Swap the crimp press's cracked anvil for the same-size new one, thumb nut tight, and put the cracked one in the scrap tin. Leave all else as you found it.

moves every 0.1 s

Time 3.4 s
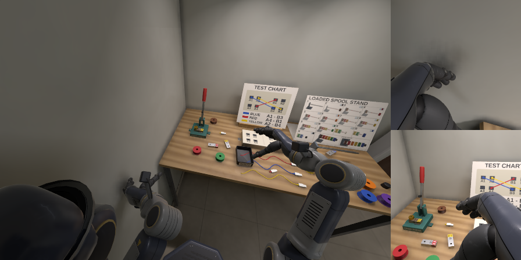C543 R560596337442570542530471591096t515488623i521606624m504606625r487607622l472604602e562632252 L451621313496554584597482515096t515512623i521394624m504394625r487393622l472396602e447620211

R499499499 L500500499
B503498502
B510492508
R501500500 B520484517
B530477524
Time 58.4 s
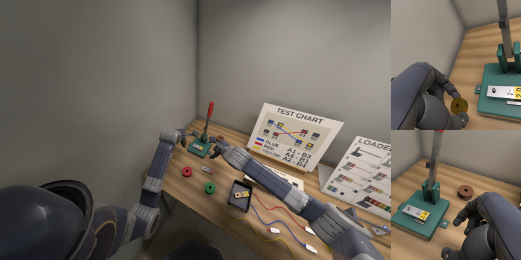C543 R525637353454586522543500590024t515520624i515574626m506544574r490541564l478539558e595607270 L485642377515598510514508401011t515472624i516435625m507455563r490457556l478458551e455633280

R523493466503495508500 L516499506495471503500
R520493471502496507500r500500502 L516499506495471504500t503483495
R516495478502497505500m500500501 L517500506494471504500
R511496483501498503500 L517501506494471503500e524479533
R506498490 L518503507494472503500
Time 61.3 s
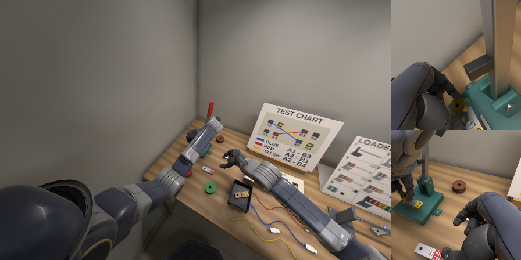C543 R534634340444580522538500593023t515520624i515574626m506543574r490541566l478539559e605612248 L500649383500600500581500441011t515471624i516435625m507455563r490457556l478458551e477615304

L500500499500535500500
R499499499 L499500499500550500500
L499500499500554500500
L499500499500555500500
L500500499500555499500
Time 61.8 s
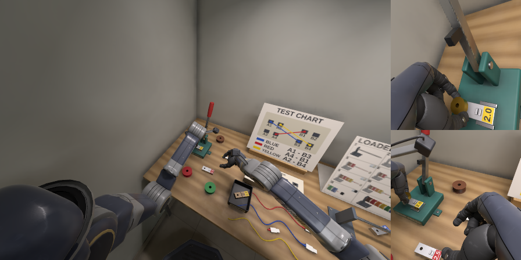C543 R534633340444580522538500593023t515520624i515574626m506543574r490541566l478539559e605612248 L500650383500600499507499400011t516471624i516435625m507455563r490457556l478458551e463626295

L500500499500554499500
L499500499500553499500
L499500499500553499500
L500500499500554499500
L500499500501545499500
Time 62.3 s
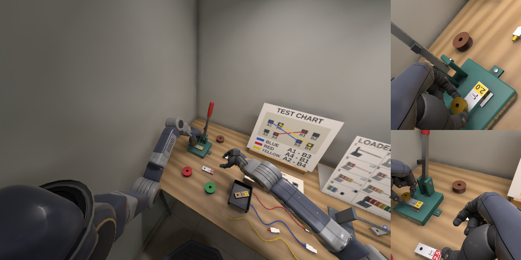C543 R534633340444580522538500593023t515520624i515574626m506543574r490541566l478539559e605612248 L500650383500600500419500441011t516471624i516435625m507455563r490457556l478458551e454622301

L500499500501523499500
L500499499500506500500
hold
hold
hold
Lt499483495i502516495
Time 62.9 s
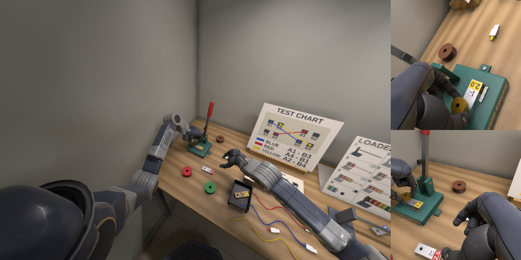C543 R534633340444580522538500593023t515520624i515574626m506543574r490541566l478539559e605612248 L500650383500600500409500459011t517471624i516435625m507455563r490457556l478458551e453620305

L500500499500496501500t500493498i501506498
L500500499500477501500t500501500i500499500
L500500499500457500500t500502500i500498500
L500500499500448500500t501503500i500497500
L500499498500450500500t501503500i500496500
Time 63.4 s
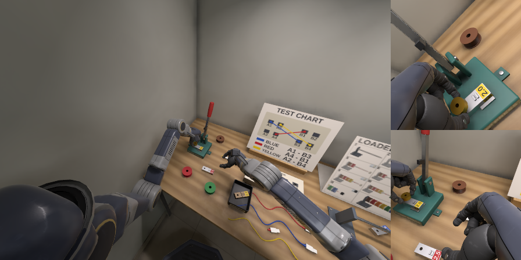C543 R534633340444580522538500593023t515520624i515574626m506543574r490541566l478539559e605612248 L500650383500600499443499418015t516474624i516433625m507455563r490457556l478458551e456625296

L502499491501468500500
L504499483501488501500t500502500m500501502r500501502l500501501
L503500481t499501500m500501504r500502504l501502502
L501500483r500502502
L496500485499500500500i500508499r500500502l500500501
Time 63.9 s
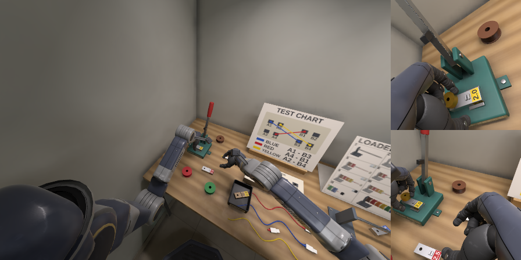C543 R534634340444580522538500593023t515520624i515574626m506543574r490541566l478539559e605612248 L502649376500600501469501405022t516477624i516423626m507456566r490459558l479459553e457629289

L491501488i500509499l500500501
L487501494i500509499
L485501500i499506499
L485500507
L486501512i498498500
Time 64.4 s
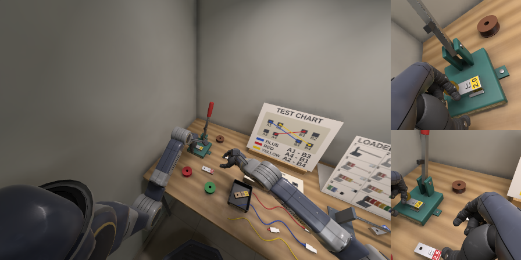C543 R534633341444580522538500593023t515520624i515574626m506543574r490541566l478539559e605612249 L497649374500600500469500405015t516477624i517439624m507456567r490458559l478459554e456631287

L490501515i498493501
L495501515i498488502
L502501513i497484503
L508501510i497481504e500494511
L513502504i498482503
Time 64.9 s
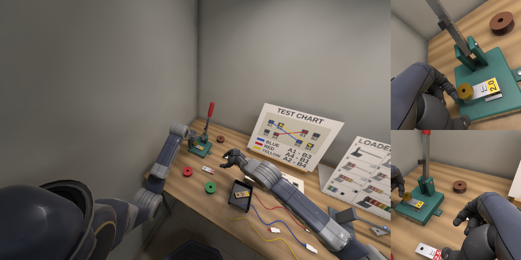C543 R534634341444580522538500593023t515520624i515574626m506543574r490541566l478539559e606612249 L496650381500600500470500405019t516477624i514431625m507456567r490458559l478459554e457628291

L515501498i500490501
L512499493i501499500
L509498489i501505500m500500503r500501502l500500502
L505499487i501507500m500500504r500502503l501501502
L502500486i501509499r500501503l501501502
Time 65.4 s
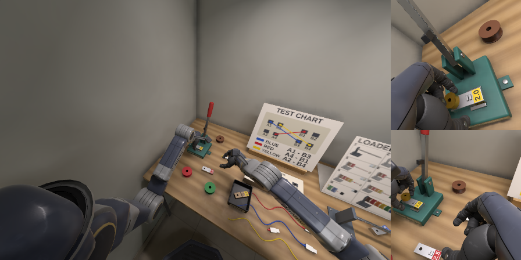C543 R534634340444580522538500593023t515520624i515574626m506543574r490541566l478539559e605612248 L502650377500600500469500405023t516477624i515421626m507456569r490459561l478460555e457629290

L496500487i501510499
L491501489i500511498l500500501
L487500495i500508499
L485500500
L485500507i499501500
